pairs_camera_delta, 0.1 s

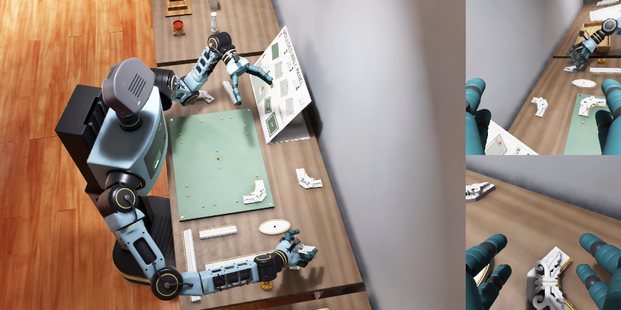R 244 315 1453, 65 -17 74, 63 67 -40, 72, tips 19 -44 131, 19 44 131, -19 44 131, -19 -44 132. L 75 -232 1480, 56 81 -15, -83 56 -7, 112, tips 19 66 131, 19 -66 131, -19 -66 131, -19 66 131. Base. Camera 1486, 1 -53 -85

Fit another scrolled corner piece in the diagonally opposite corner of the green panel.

R: position x=+0 y=+10 z=+16 rotation rx=+0.0 ry=+0.2 rz=+0.5 grip=+1 thumb thumb_x=+0 thumb_y=+0 thumb_z=+1 index index_x=+0 index_y=+0 index_z=+0 middle middle_x=+0 middle_y=+0 middle_z=+0 ring ring_x=+0 ring_y=+0 ring_z=+0 | L: position x=+0 y=+0 z=+0 | base forward=+0 left=+0 turn_left=+0.0
